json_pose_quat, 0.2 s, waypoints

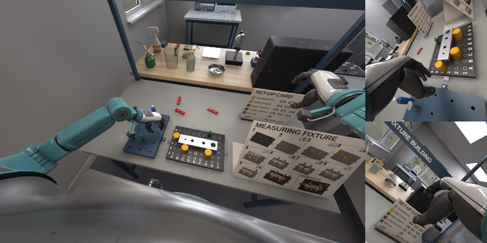R 501 -269 384, 56 0 -83, 83 0 56, 65, tips 15 6 125, 24 87 125, 7 87 126. L 395 229 135, 0 0 -100, -72 69 0, 28, tips 15 -25 124, 24 -68 126, 6 -68 125. Base. Head 14 53. Camera 97 18 659, 58 15 -80, 25 -97 0
{"right": {"position": [0.501, -0.269, 0.384], "rotation": [0.208, 0.676, 0.676, 0.208], "gripper": 0.065, "thumb": [0.015, 0.006, 0.125], "index": [0.024, 0.087, 0.125], "middle": [0.007, 0.087, 0.126]}, "left": {"position": [0.395, 0.229, 0.135], "rotation": [0.001, -0.394, 0.919, -0.001], "gripper": 0.028, "thumb": [0.015, -0.025, 0.124], "index": [0.024, -0.068, 0.126], "middle": [0.006, -0.068, 0.125]}, "base": [0.000, 0.000, 0.000], "head": [0.250, 0.933]}

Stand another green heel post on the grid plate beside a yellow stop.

{"right": {"position": [0.502, -0.269, 0.384], "rotation": [0.204, 0.677, 0.677, 0.203], "gripper": 0.066, "index": [0.024, 0.086, 0.125]}, "left": {"position": [0.377, 0.281, 0.133], "rotation": [0.000, -0.394, 0.919, 0.000]}, "base": [0.000, 0.000, -0.001]}
